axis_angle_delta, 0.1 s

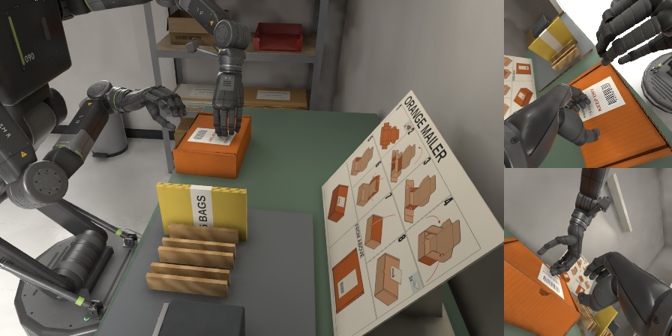R 427 -46 948, 76 -38 -53, 57 -1 82, 35, tips 15 22 124, 21 72 125, 4 72 125, -13 72 121, -27 74 109. L 538 10 915, -3 24 -97, 0 97 24, 53, tips 15 -14 124, 20 -83 126, 4 -82 126, -13 -80 121, -27 -82 109. Base. Camera 703 -861 1370, -8 82 -56, 99 10 1

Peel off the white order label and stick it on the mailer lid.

right position: 1.0 -5.2 2.2; rotation: 0.67 0.75 0.00 10.3; gripper: 4.4; thumb: 0.0 -0.5 0.0; index: 0.0 0.4 0.0; middle: 0.0 0.4 0.0; ring: 0.0 0.5 0.0; little: 0.0 0.5 0.0
left position: -0.5 0.0 0.9; rotation: 0.95 0.30 0.01 1.3; gripper: 5.8; thumb: 0.0 0.0 0.0; index: 0.0 0.1 -0.1; middle: 0.0 -0.9 0.2; ring: 0.0 0.0 0.0; little: 0.0 0.0 0.0
base: 0.0 0.0 0.0
